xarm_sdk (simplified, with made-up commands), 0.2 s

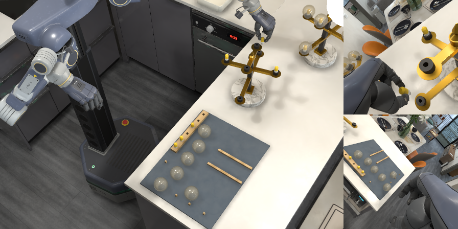R 343 -371 411, 0 0 -100, 99 15 0, 24, tips 15 20 125, 15 74 126, 6 44 75, -10 40 66, -21 40 59. L 710 369 230, 0 0 -100, -100 6 0, 4, tips 15 -33 124, 16 -59 125, 7 -45 63, -10 -42 56, -22 -42 51. Base. Camera 1131 -1017 1614, -34 49 -80, 87 48 -8
right.set_servo_cartesian([343.1, -371.5, 411.2, -179.8, 0.1, 98.6])
right.set_gripper_position(211)
right.move_thumb(15.1, 19.9, 124.6)
right.move_index(15.3, 74.0, 125.6)
right.move_middle(6.4, 43.6, 74.5)
right.move_ring(-9.8, 40.3, 65.9)
right.move_little(-21.0, 39.5, 59.1)
left.set_servo_cartesian([710.3, 369.3, 229.9, 179.9, -0.1, -93.6])
left.set_gripper_position(32)
left.move_thumb(14.8, -33.3, 124.0)
left.move_index(15.8, -58.6, 125.0)
left.move_middle(6.8, -45.3, 63.2)
left.move_ring(-10.1, -42.2, 56.0)
left.move_little(-22.0, -41.6, 51.1)
base.move(0.0, 0.0, 0.0)

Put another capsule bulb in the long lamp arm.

right.set_servo_cartesian([342.7, -371.9, 411.1, -179.8, 0.1, 98.5])
right.move_thumb(15.8, 20.5, 124.4)
right.move_index(14.4, 74.0, 125.5)
right.move_middle(6.3, 43.5, 74.6)
right.move_ring(-9.9, 39.7, 65.8)
right.move_little(-20.7, 39.5, 59.2)
left.set_servo_cartesian([711.6, 374.4, 213.1, 180.1, 0.0, -93.5])
left.set_gripper_position(0)
left.move_thumb(16.8, -47.2, 119.6)
left.move_index(17.8, -46.5, 120.9)
left.move_middle(6.8, -45.3, 63.1)
left.move_ring(-10.2, -42.3, 55.9)
left.move_little(-21.7, -41.6, 51.0)
base.move(0.1, 0.0, 0.0)
